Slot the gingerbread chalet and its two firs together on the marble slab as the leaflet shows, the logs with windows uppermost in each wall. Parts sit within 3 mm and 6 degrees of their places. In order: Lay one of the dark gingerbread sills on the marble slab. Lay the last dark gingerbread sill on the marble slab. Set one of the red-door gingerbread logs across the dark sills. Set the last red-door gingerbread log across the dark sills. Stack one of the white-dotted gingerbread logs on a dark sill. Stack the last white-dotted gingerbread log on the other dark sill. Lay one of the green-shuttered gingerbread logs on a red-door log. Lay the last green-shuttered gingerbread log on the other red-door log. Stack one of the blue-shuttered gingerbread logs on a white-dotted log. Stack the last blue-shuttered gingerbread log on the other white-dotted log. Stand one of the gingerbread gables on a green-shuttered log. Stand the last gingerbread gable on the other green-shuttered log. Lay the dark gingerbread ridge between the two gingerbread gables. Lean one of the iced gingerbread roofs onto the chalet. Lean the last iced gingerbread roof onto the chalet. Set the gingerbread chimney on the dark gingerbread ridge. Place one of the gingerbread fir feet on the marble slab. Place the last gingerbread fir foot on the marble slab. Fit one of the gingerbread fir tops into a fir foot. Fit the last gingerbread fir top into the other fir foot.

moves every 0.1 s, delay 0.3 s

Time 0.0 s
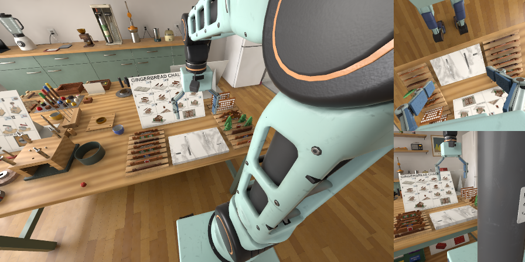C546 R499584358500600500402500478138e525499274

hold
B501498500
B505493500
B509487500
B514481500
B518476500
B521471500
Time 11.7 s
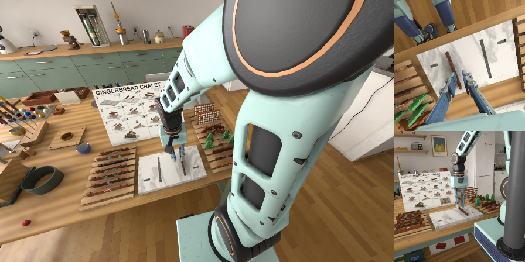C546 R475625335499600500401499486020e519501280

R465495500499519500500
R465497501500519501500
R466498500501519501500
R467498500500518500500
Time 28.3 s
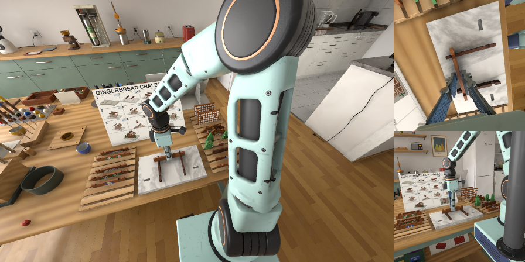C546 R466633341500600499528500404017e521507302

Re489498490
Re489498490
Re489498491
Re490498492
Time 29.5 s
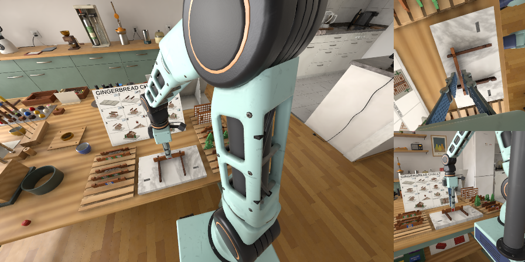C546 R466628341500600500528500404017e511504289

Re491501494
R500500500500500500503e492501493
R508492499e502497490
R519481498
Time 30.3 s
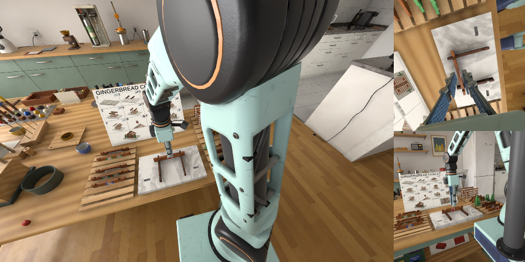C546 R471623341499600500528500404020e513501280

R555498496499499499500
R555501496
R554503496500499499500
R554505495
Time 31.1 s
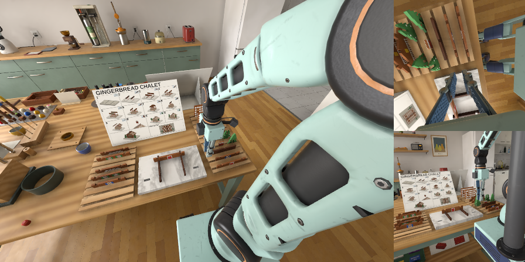C546 R518620337499600500530500404020e534499266

R531515498
R517515499
R506510500
R502504501
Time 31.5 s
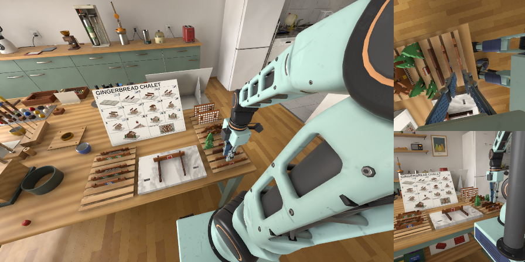C546 R539625335499600500530500405020e533499268

hold
hold
R499509500
R499518500501500500500
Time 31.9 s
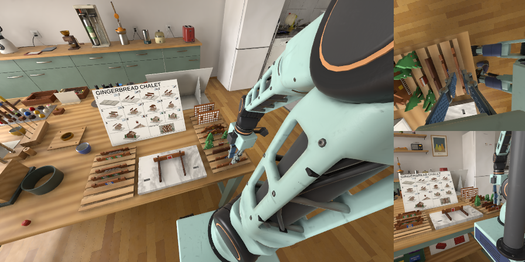C546 R542628335499600500530500405020e531499271

R500520501
R501516500
R500508500
R500502500
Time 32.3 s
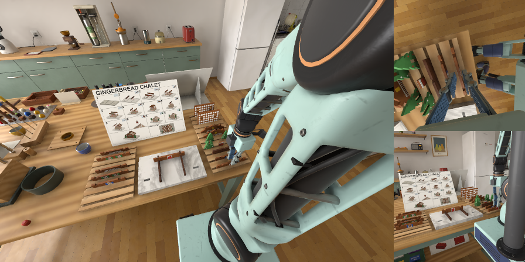C546 R542633335500600500530500405020e527500277

R500500500
R500500500500500500480
hold
hold
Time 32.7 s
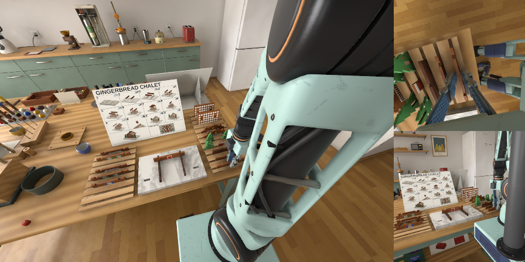C546 R542637335500600500530500405020e526500280

hold
hold
hold
hold
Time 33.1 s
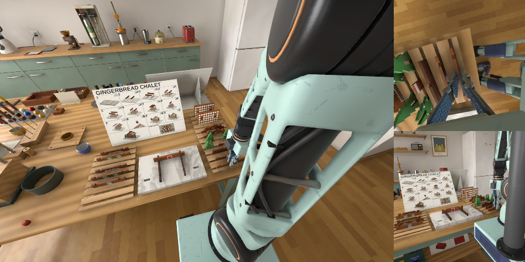C546 R542637335500600500530500405007e526500280

hold
Re495500501
hold
Re493501501
R500500500
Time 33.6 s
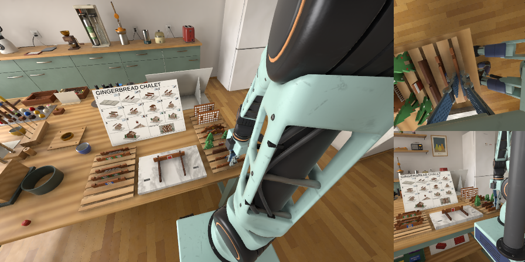C546 R542637335500600500530500405007e526500280

R499493501
R500484500
R497479499
R491480497e535499473
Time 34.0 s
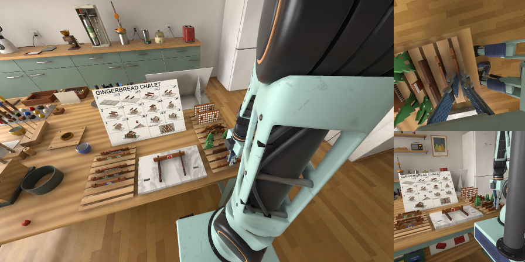C546 R542635335500600500530500405007e525500278

R478482495
R464485492
R453487489500501500500
R448490488
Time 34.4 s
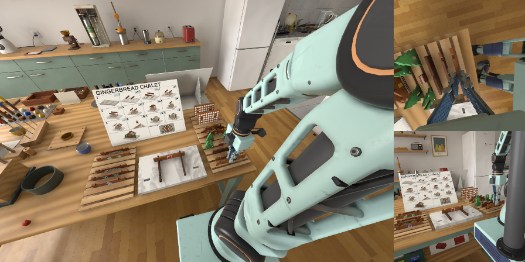C546 R538628335500600501530501405007e535499269

R447493488499501501500
R446495488
R444496488
R445498488
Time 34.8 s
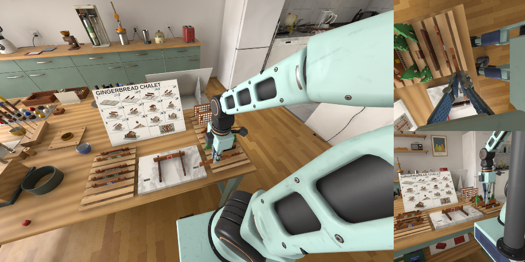C546 R515622329501600501529501404007e542500263

R444500488
R445502489499501502500
R450506489
R458510491
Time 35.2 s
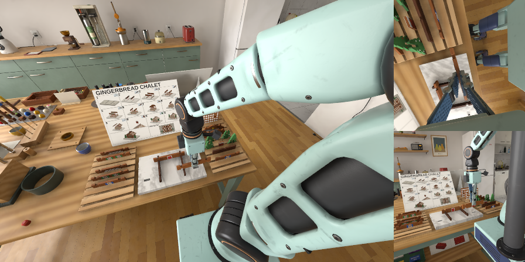C546 R491621324501600501529501404007e534499267

R472513494
R487514498
R496511500
hold
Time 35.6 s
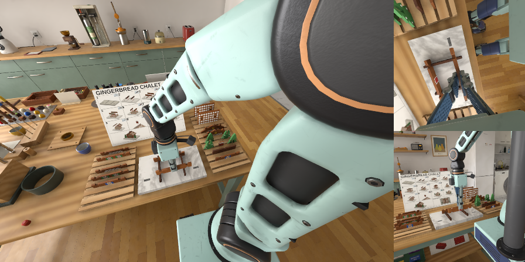C546 R473625320500600500528500404007e522499272

hold
hold
R500502501
R500505501
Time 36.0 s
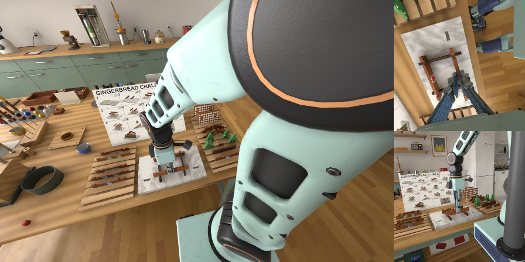C546 R472628320499600500528500404007e519500273

R500507500
R500508500
R500507500
R500506500
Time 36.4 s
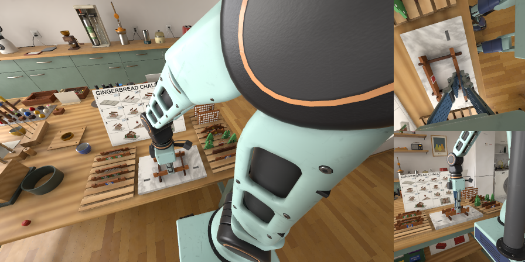C546 R472630320499600500528500404007e518500273

R500505500500501500500
R500505500
R500503500
R500501500
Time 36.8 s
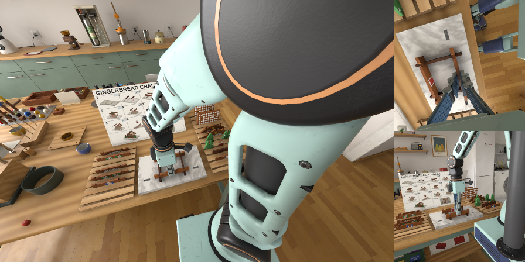C546 R472632320499600500528500404007e515500274

hold
hold
R500501500499500500510
hold
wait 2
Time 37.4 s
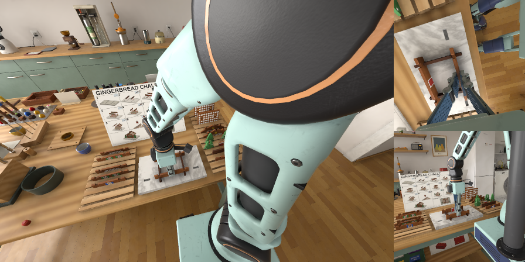C546 R472633320499600499527500404008e514500275

R500494500
R500485500
R495478501501500500503
R485474501
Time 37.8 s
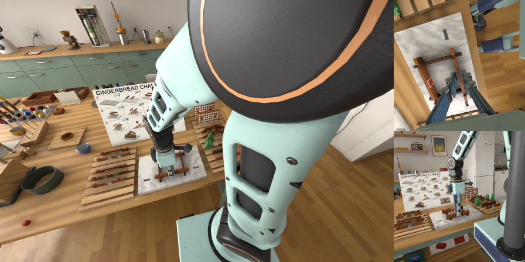C546 R472633320500600499527499404017e514501275

R472476502
R459481504
R452489505
R447493505e462508507
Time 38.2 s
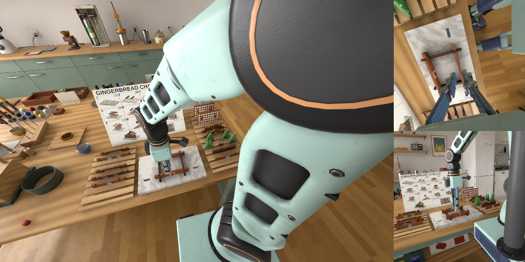C546 R467623320499600500527500404020e519500273

R448497505e460511506
R447499504500499501500
R447502505
R448504505
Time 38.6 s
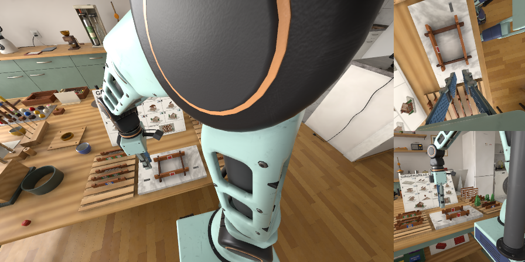C546 R446618322500600500527500404020e507502275

R447507505
R449509505
R452511505
R456514504e466525506
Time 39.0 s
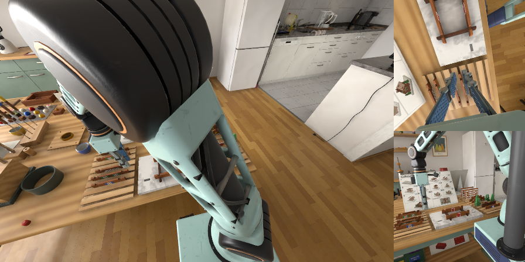C546 R420620324500600499528499404020e485511280

R469515503
R483514502
R494510502
hold
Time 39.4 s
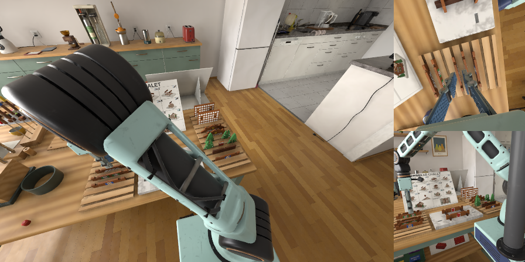C546 R402626326500600499528499404020e470522283

hold
hold
hold
R500510501502500500500
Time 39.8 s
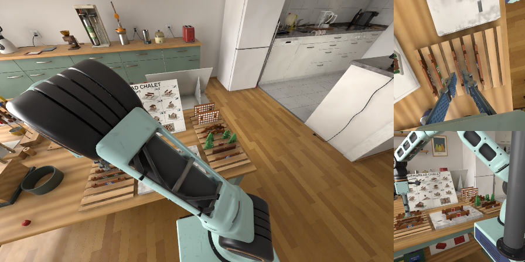C546 R400628326499600499528500404020e469523284

R500519502503500500500
R500521501
R500516501
R501510501
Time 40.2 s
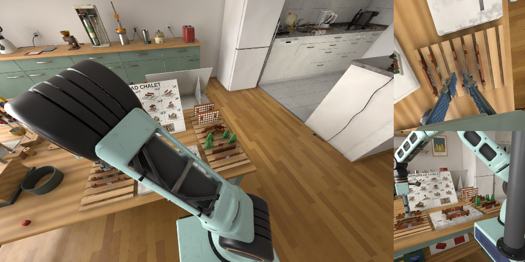C546 R400632327499600502528502404020e468524283

hold
R500500500
R500500500500501500480
R500500500
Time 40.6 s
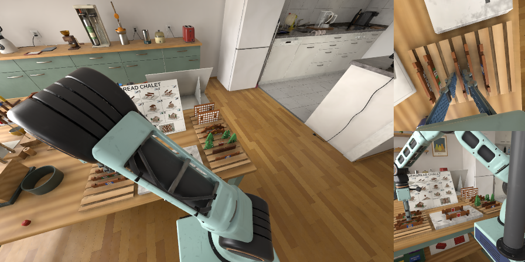C546 R400637327499600502528502404020e466526284

R500500500500500500500
hold
hold
hold
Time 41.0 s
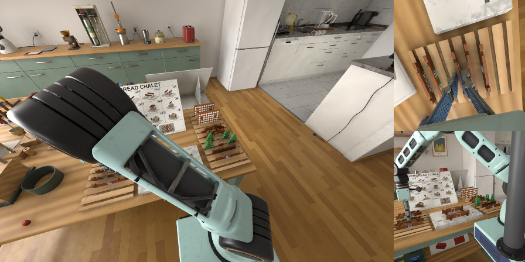C546 R400637327499600502527502404007e466526284

R500498500
R500490500
R501482500
R505479500500502500500
R511481501500506500500
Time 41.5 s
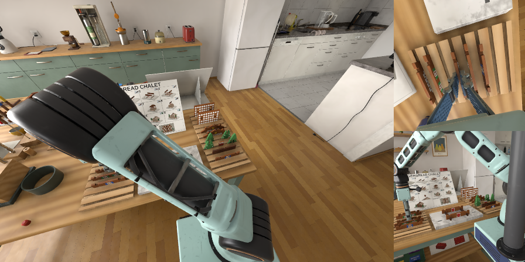C546 R400636327499600502527502404007e467525284

R521484502500511500500
R530487502499515500500
R535489502499518500500e520483491
R535491503499519499500
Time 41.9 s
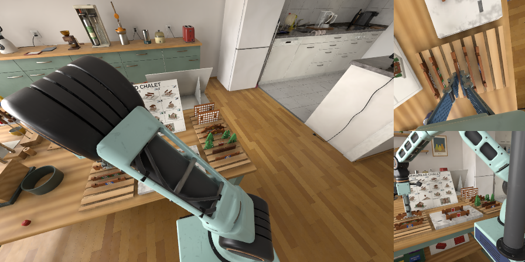C546 R403628327499600502521503402007e472520282

R534493503500518499500
R533494503500518499500
R533494502500518500500
R532495503499518500500
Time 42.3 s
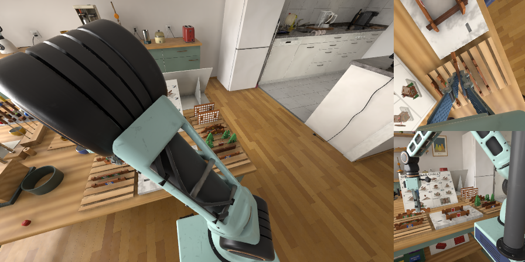C546 R418623329499600502494502400007e482512279

R532496503499518499500
R532496503499518499500
R532496503500518499500
R532497503500519500500
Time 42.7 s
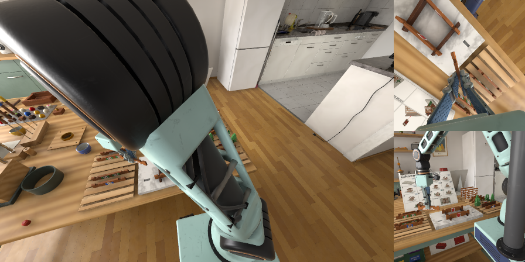C546 R433621330499600501467501406007e491507277

R532498503499519500500
R532497503499518499500
R532498503500518499500
R532499503500518499500
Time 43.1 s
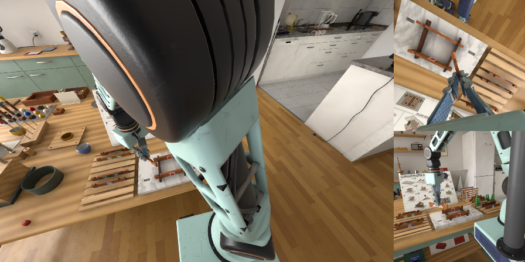C546 R445620331499600501445501417007e498504276

R533499503500518500500
R534500503499519500500
R534501503499518499500
R533502503500517499500
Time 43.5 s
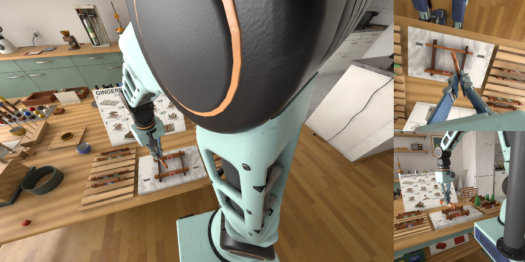C546 R459619332500600501424500435007e507502275

R532505503500516500500
R528509502500514500500
R517512502500509499500
R506511501
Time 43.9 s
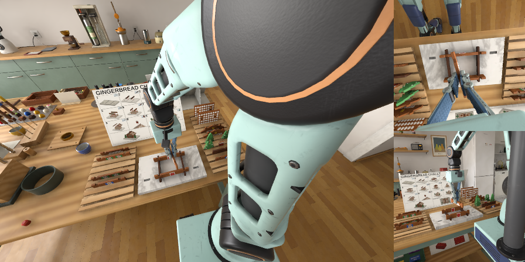C546 R476619334499600500408499462007e519500274

R501507500500501499500
hold
R500500500
hold
